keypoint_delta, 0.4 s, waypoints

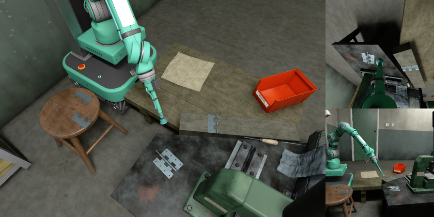R -18 714 390, 28 83 -48, 53 29 80, 40. Camera 885, -3 84 54, 100 3 0

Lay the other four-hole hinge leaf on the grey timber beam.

R364484523473495492472506488
